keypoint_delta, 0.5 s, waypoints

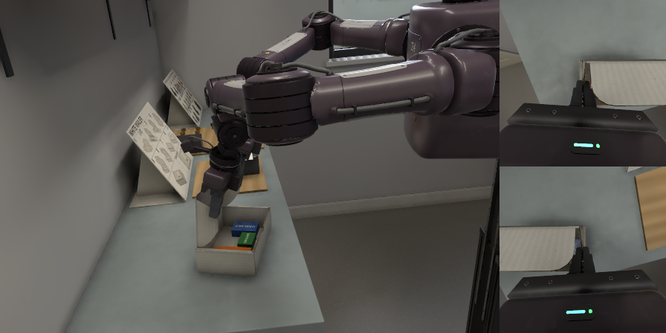R -69 444 1036, -28 96 5, 14 -1 99, 2. L -118 444 829, -28 96 8, 30 1 95, 2. Base. Camera 1476, -3 38 92, 100 8 0

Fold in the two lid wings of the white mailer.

R547529481447476522450477512 L550528498445478503452479510 B500500500
